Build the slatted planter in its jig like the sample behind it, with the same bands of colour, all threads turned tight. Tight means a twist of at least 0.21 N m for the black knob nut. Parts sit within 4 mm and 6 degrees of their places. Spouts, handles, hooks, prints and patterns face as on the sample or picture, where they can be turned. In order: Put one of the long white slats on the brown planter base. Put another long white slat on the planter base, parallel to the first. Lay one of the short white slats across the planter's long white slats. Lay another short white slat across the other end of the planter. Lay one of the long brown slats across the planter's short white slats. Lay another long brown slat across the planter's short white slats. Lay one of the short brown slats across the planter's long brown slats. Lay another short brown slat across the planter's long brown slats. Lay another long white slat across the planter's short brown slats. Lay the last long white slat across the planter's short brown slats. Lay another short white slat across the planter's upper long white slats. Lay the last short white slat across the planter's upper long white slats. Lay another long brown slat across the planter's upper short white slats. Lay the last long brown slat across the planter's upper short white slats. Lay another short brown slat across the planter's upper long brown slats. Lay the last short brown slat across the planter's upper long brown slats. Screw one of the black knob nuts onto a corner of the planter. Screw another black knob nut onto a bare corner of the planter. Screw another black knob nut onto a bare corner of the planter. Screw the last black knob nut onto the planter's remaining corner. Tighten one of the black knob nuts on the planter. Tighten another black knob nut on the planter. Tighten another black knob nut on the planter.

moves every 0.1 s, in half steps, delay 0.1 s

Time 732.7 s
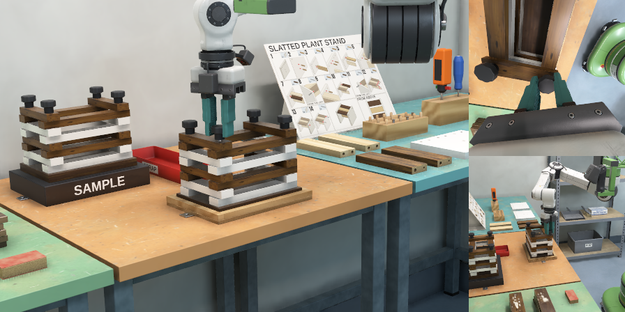C514 R490578620500600500583500444028e566495643

R500498500500568500500
hold
R500498500500506500500
hold
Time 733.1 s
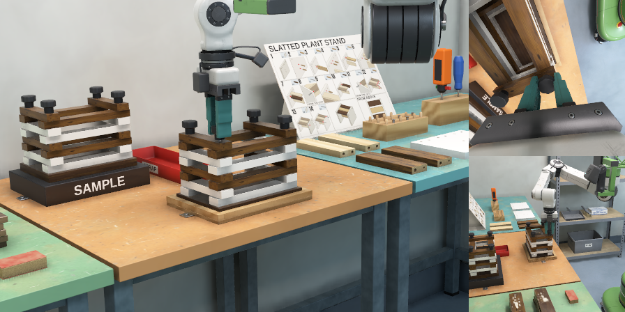C514 R490578620500600500545500411028e565492642

R500498500500500500500
R500498500500498500510
hold
R500498500500500500500
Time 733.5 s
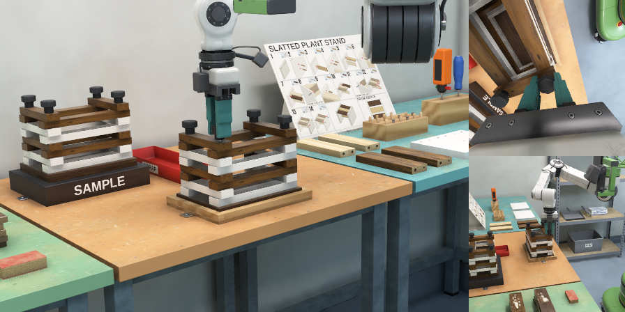C514 R490578620500600500545500411028e565492642

hold
R500500500
hold
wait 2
R500498500500476500500
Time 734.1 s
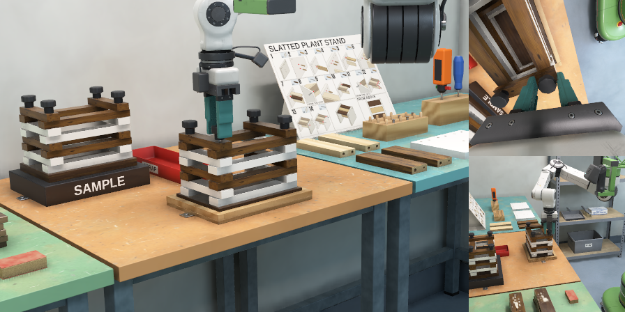C514 R490578620500600500545500411038e565492642

R500498500500432500500
R500500500500398500500
R500500500500386500500
R500500500500384500500e505530509
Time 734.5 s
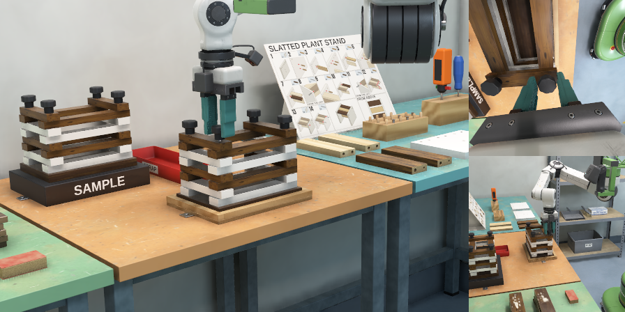C514 R490577620500600500577500436038e565495643

R501500498500384500500
R500500500500384500500
R500498500500384500500
R500500500500384500500
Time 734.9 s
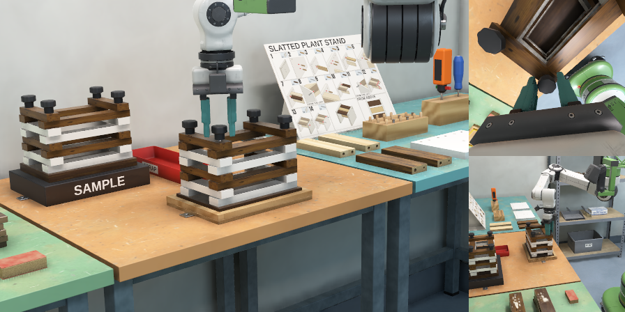C514 R490578620500600500599500514038e566500644

R500500500500384500500
R500498500500384500500
R500498500499384502500
R501500498500384500500
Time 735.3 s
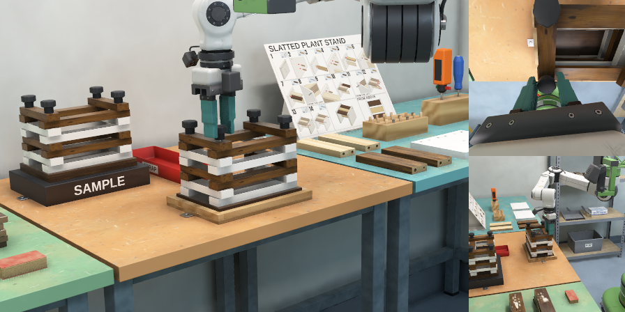C514 R490577620500600500557500582038e567504645

R500500500500384500500
R498500499500384500500
R500500500500386500500
R501500498500386500500
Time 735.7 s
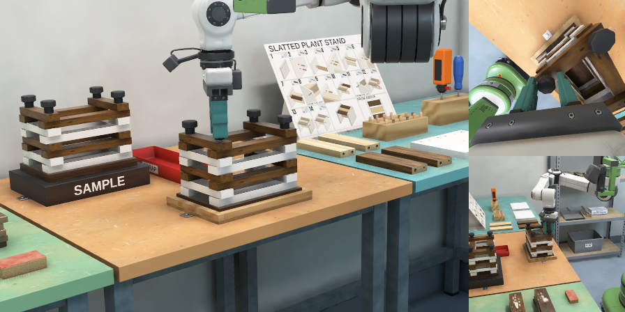C514 R490578620500600500478500597038e567507646

R500500500500384500500
R500498500500384500500
R500498500500384500500
R500500500500384500500
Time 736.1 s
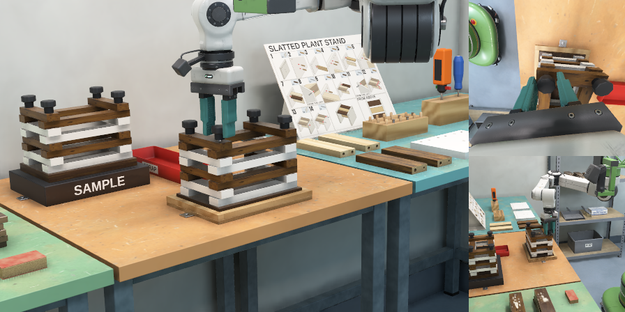C514 R490577620500600500413500550038e567510646

R500500500500384500500
R501500498500384500500
R503500499500384500500
R500498500500384500500
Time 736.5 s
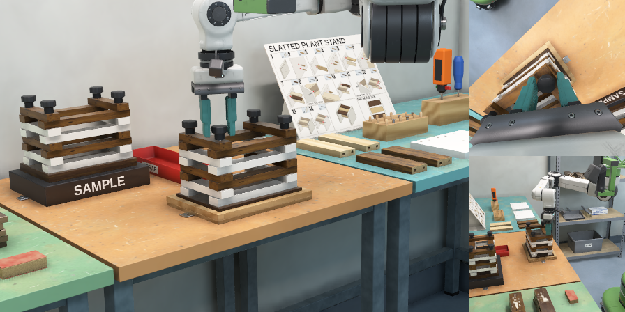C514 R490578620500600500405500470038e568512646

R500498500500384500500
R500500500500384500500
R500500500500384500500
R500500500500410500500
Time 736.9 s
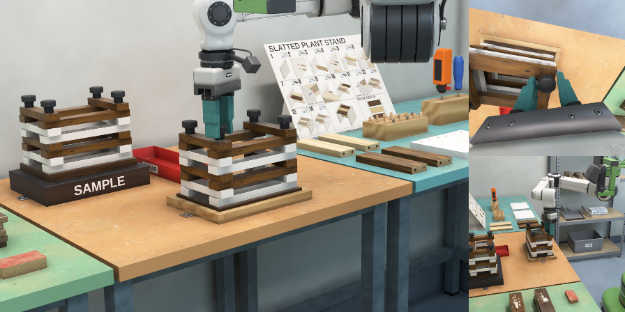C514 R490577620500600500458500409038e568514647

R500500500500454500500
hold
hold
R500498500500500500462
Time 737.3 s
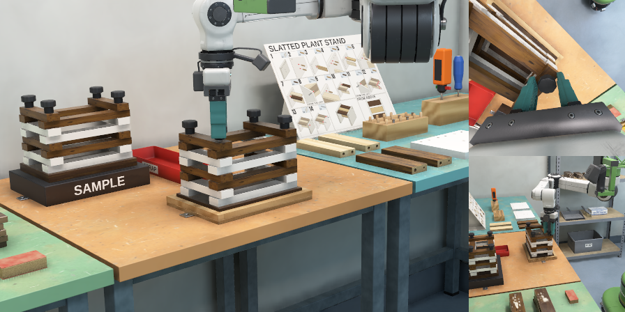C514 R490578620500600500498500400038e568515647

hold
hold
hold
hold
hold
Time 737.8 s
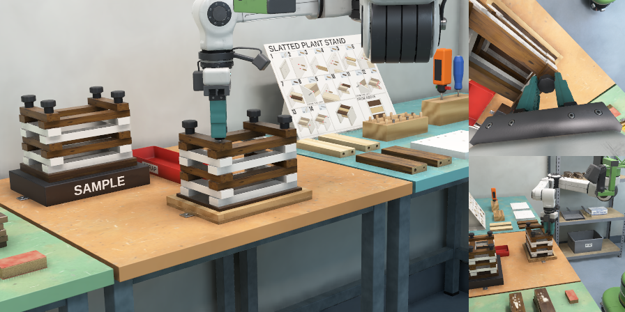C514 R490577620500600500498500400030e568515647

R500500500501526498500
R500500500501570498500e496502500
R500500500500602500500
R502500501500614500500
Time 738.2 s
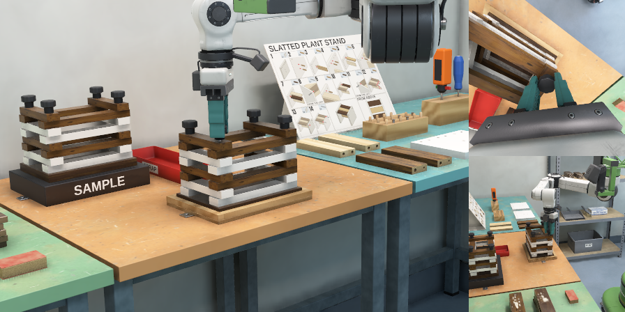C514 R490577620500600500476500403030e568515647

R502500501500616500500
R500500500500618500500
R500500500500618500500
R500500500500618500500
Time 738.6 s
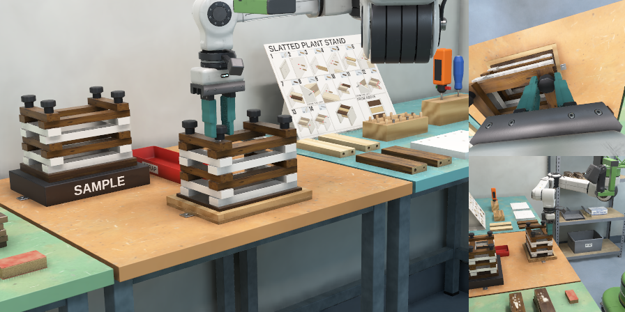C514 R490578620500600500413500451030e568513647

R500500500500616500500
R500500500500616500500
R500498500500618500500
R500498500500618500500
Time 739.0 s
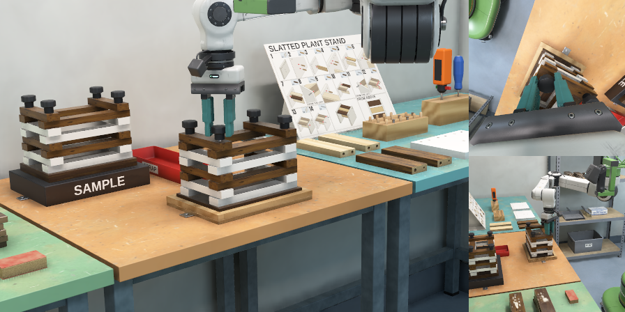C514 R490578620500600500405500532030e568511646

R500498500500616500500
R500498500500616500500
R498498499500618500500
R498498499500618500500
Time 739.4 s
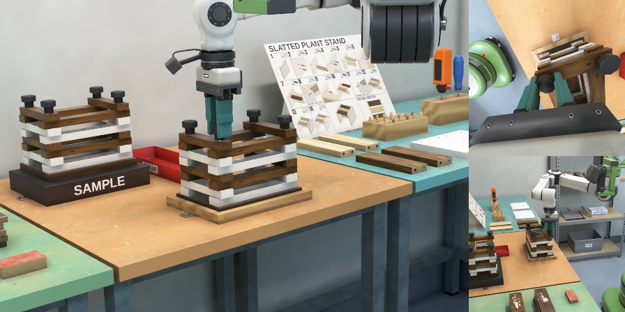C514 R490578620500600500460500592030e568508646

R500498500500616500500
R500498500500616500500e496492498
R500498500500618500500
R499498502500618500500
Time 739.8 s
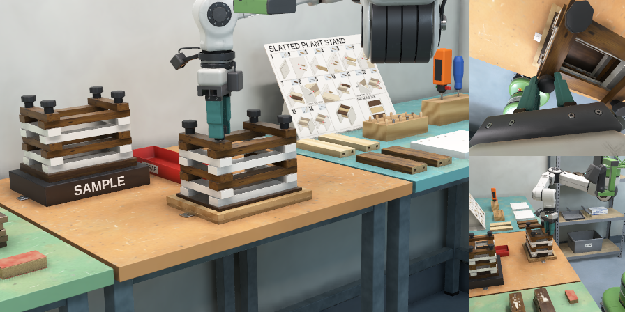C514 R490578620500600500541500591030e567505645

R499498502500616500500
R499498502500616500500
R500498500500618500500
R500498500500618500500
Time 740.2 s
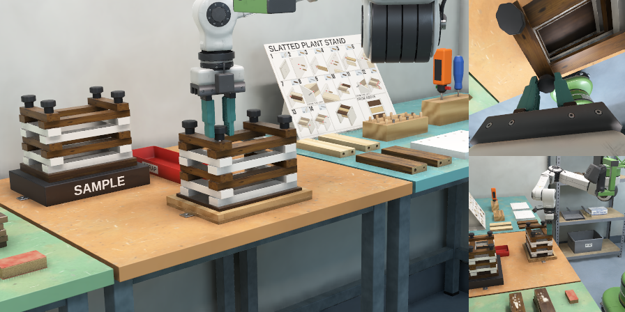C514 R490578620500600500595500531030e566501645

R500498500500618500500
R499498502500616500500
R500498500500616500500
R502498501500618500500
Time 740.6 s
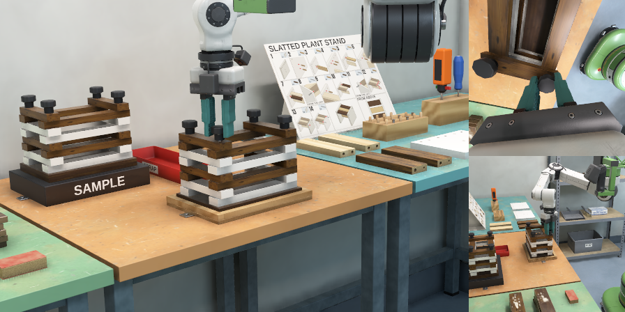C514 R490578620500600500586500450030e566497644

R502498501500594500510
R502498501500548500508
hold
hold
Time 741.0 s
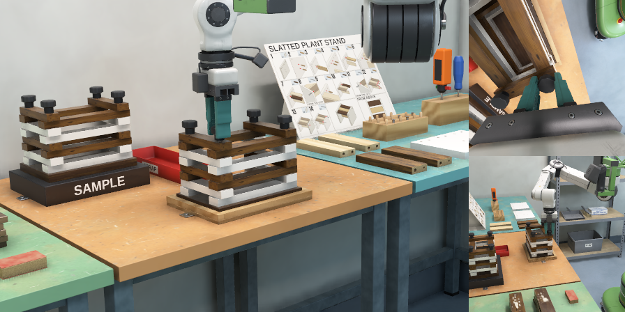C514 R490578620500600500541500409030e565493642

hold
hold
hold
hold
R500498500500454500500
